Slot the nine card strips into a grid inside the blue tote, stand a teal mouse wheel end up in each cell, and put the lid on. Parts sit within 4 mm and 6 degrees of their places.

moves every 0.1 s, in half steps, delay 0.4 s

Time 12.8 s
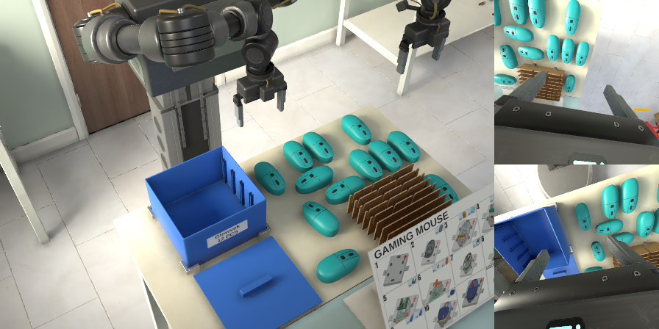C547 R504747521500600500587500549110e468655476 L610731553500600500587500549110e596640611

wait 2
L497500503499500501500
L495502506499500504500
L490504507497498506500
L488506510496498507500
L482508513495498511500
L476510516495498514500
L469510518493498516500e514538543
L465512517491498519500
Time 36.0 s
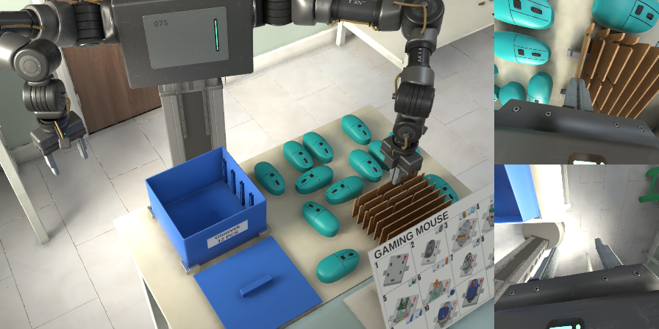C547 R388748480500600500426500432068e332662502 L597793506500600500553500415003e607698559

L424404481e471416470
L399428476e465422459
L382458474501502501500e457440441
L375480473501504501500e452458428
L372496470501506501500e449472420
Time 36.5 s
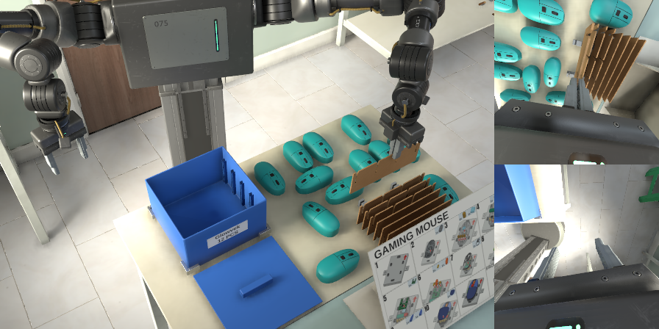C547 R388748481500600500426500432068e332662502 L591765504500600500553499415002e606685562

L369502470501508501500e442476416
L368504472501510501500e436484413
L369504470500510503500e429486415
L368504472500508503500e421486415
L370504472499508501500e413490418
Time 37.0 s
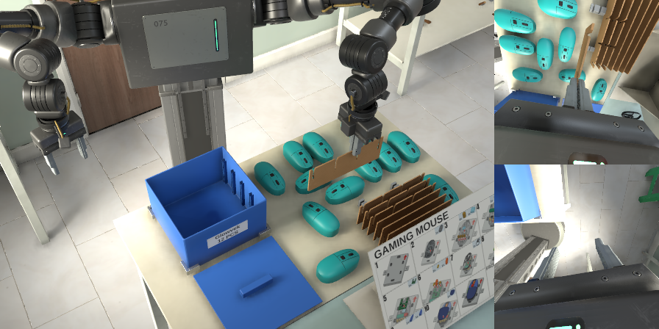C547 R387748481500600500426500432068e332662502 L561757497501600500550500413002e596671547

L370504472500510500500e406492422
L370502472501510501500e399496427
L369502470500508503500e396498433
L372502470499508501500e393500441
L373504471499510501500e388504447
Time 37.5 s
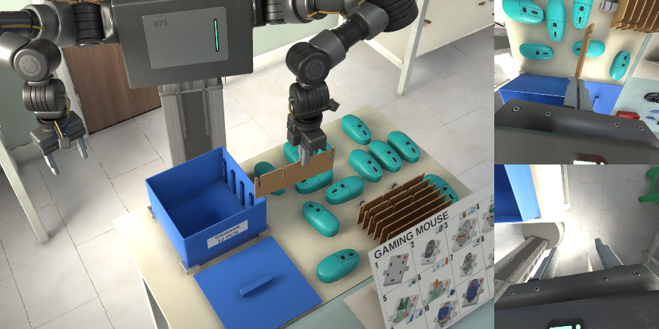C547 R387748481500600500426500432068e332662502 L528758490500600500543500410002e577666525

L375502473500510500500e387506454
L386502475499508501500e396506465
L405502479499506501500
L444502486
L480500495
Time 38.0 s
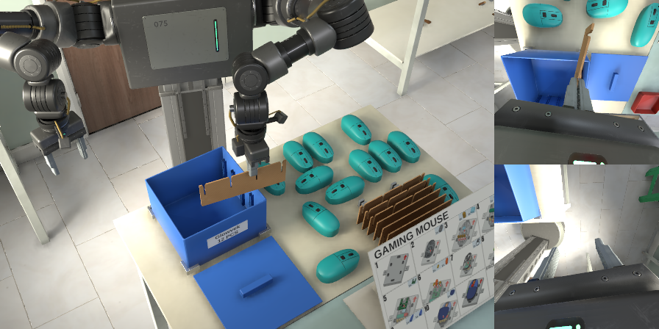C547 R387748481500600500426500432068e332662502 L496759482500600501536501407002e549666508

hold
hold
hold
L499520501
L499540501
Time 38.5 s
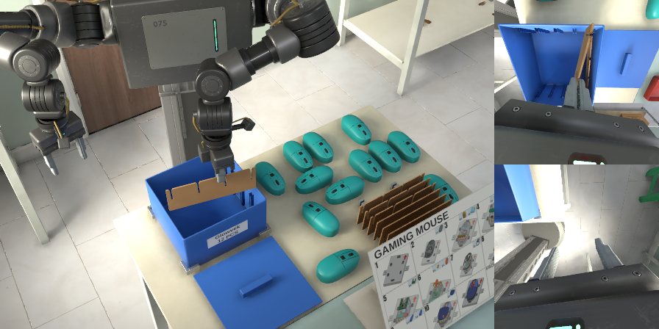C547 R387748481500600500426500432068e332662502 L479759478500600500533500405002e531667503

L500544503500490500500
L500532503500476500500
L499526507500470500500
L499524507500470500500
L497526506500480500500
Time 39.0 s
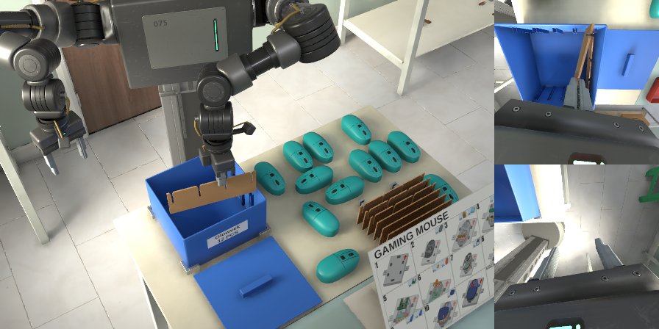C547 R387748481500600500426500432068e332662502 L479764478500600500533500406002e532670501

L499528501
L500536500
L501544499e493522493
L501554501e490534490
L500560500e491544489
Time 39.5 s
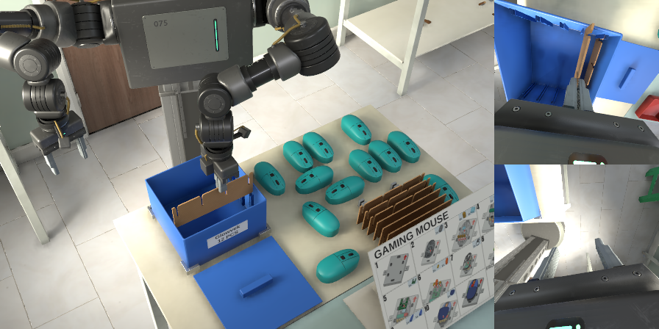C547 R387748481500600500426500432068e332662502 L479771479500600500552500415002e532677499

L500568500e494550489
L500570500
L503562500500500500496
L501546499
L501532499
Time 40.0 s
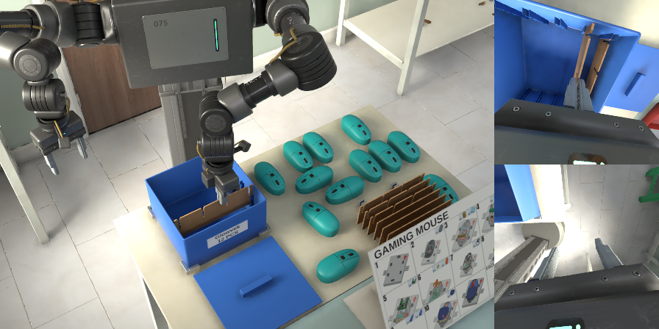C547 R387748481500600500426500432068e332662502 L479784479500600500552501415003e530685497

L501522499499500499508
L501514499
L501506499
hold
hold
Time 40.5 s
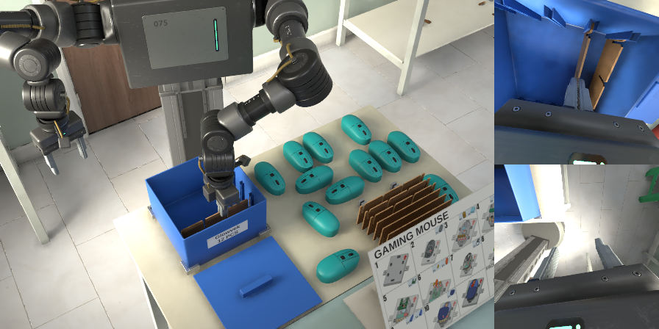C547 R387748481500600500426500432068e332662502 L479796480500600501552501415002e529695495

hold
hold
L501500499
hold
hold
hold
L500500500
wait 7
L500500500500500500511
hold
hold
hold
L500498500
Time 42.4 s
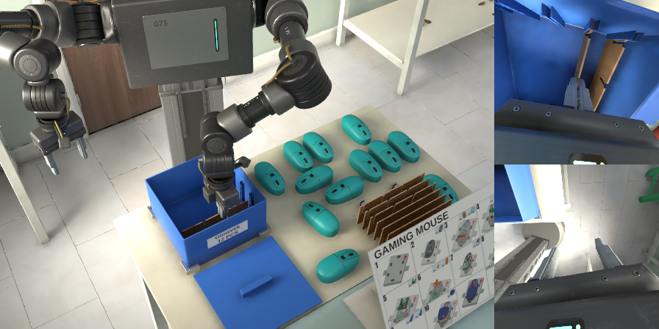C547 R387748481500600500426500432068e332662502 L479797480500600500552500415003e528696495

L500480500
L501460499
L503440500
L503426500
L506406500
L514392502e523418522
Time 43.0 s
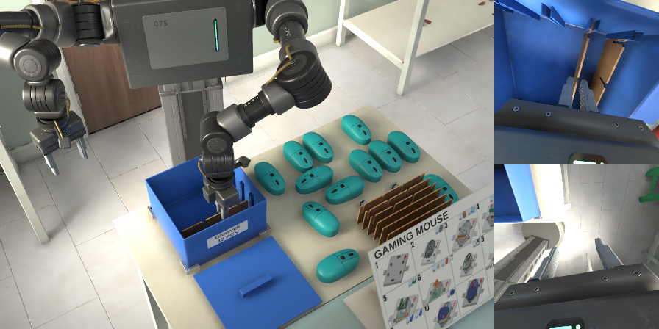C547 R387748481500600500426500432068e332662502 L479797480500600500552500415014e528695495

L548408510e552426529
L590442516e586450534
L622478522e613480537
L634500521501500501500e619494543
L635510523e618504550
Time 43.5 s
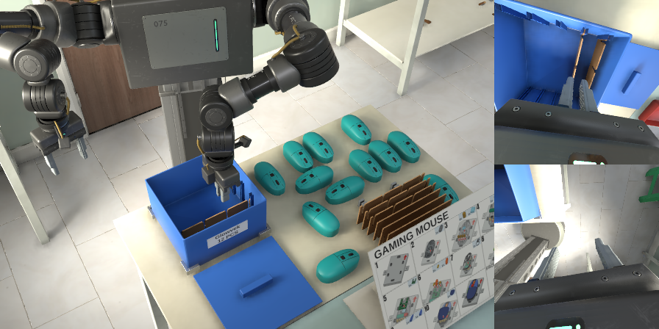C547 R387748481500600500426500432068e332662502 L479779479500600500552500415014e532680498

L632510523e609506556
L629508523e604508562
L628510524e598508568
L631510524e594512572
L632510523e587512576
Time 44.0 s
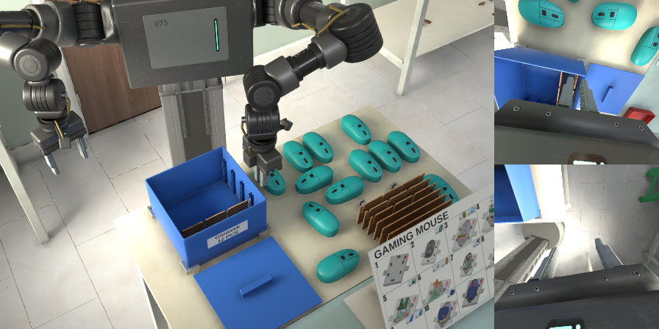C547 R388748481500600500426500432068e332662502 L505769484499600500552500415014e558674509

L634510521e579514580
L632510523e570516580
L629510523e563518579
L629508523e555516576
L632510523e546520571
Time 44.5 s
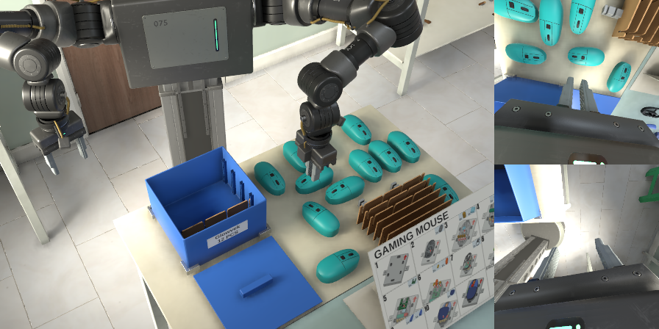C547 R387748481500600500426500432068e332662502 L541771490499600500552501414014e583677527

L631510521e539518567
L628516521e532520557
L617524519e527528547
L587538516e519538526
L551546510e512538511
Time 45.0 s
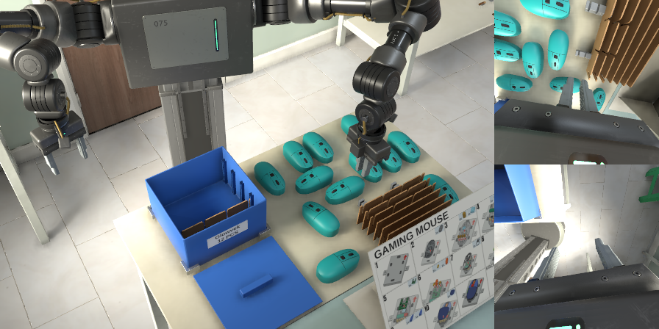C547 R387748481500600500426500432068e332662502 L571774496499600500552501414014e599681547

L521536504e504522501
hold
hold
hold
hold
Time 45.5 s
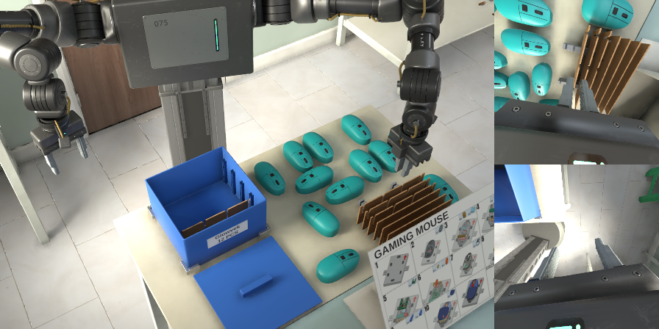C547 R388748481500600500426500432068e332662502 L599782501499600501552501415014e605689557

L501518499
L501536499e504530498
L500548500500498500500
L500548500
L500544500
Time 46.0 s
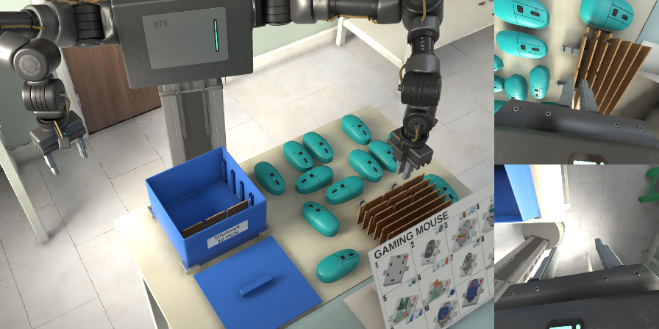C547 R387748481500600500426500432068e332662502 L600783501500600500552501415014e605690557

L499538501e503532500
L500524500
L501512501500500500497
L500502500499500499496
L499500501
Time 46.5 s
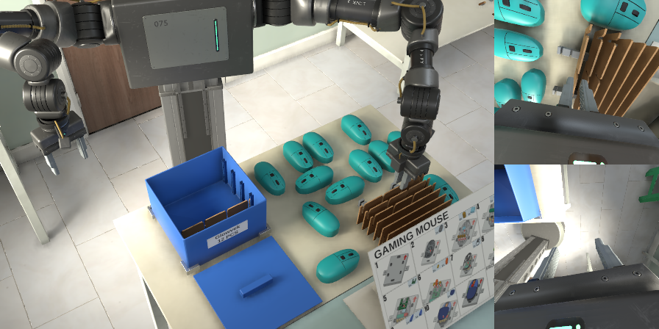C547 R388748481500600500426500432068e332662502 L600794501500600501553501415014e605696555

L499500501500500500500
L500498500500500500497
L500500500
L500494500500500500497
L500468500
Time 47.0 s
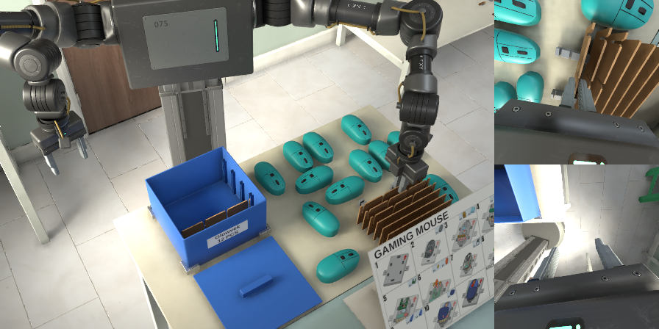C547 R388748481500600500426500432068e332662502 L600797501500600500553500415009e606700555

L500434500
L496400499500500500508
L487378499e499442516
L467372497e492426506
L443380493e483416495
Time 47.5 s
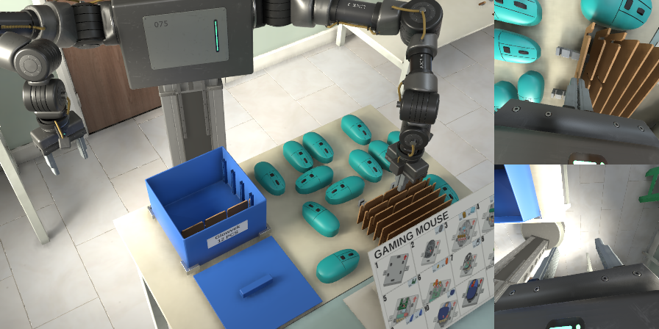C547 R388748481500600500426500432068e332662502 L600795501500600500553500415002e606699555

L411406490e472420477
L386434489e466430466
L370464490501502501500e462446453
L365486489501506501500
L362500489501508501500
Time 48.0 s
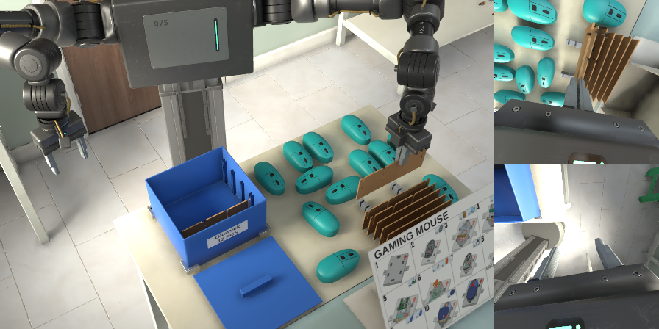C547 R388748481500600500426500432068e332662502 L596770501500600499553499415002e605684558

L361504487500508503500
L359504486500508503500e438480420
L360504489501508501500e427478415
L360502489501510501500e417480413
L357504489500510503500e411486417
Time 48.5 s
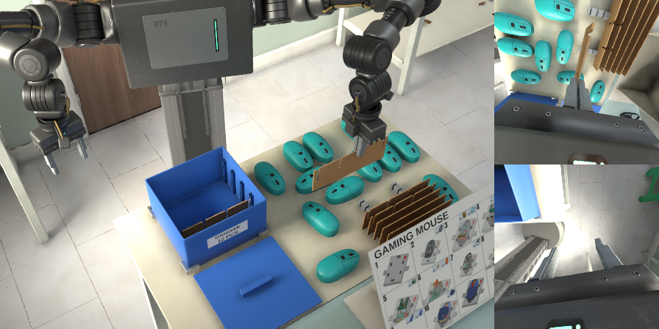C547 R387748481500600500426500432068e332662502 L563758497501600500550500413002e595672546

L361504487500508503500e401490421
L361504487500508500500
L361502487500510500500
L360502489499510501500
L361502490500508503500e381500449
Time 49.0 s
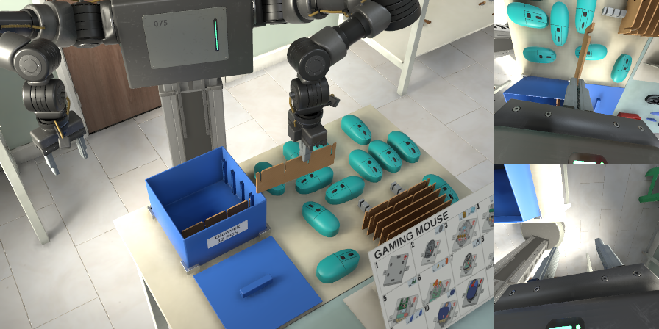C547 R387748481500600500426500432068e332662502 L529758494500600500543500410002e576667525

L367502490500508503500e380500459
L378504490500508500500e387502468
L399502490499506501500e405506479
L439500495499504501500
L477500498
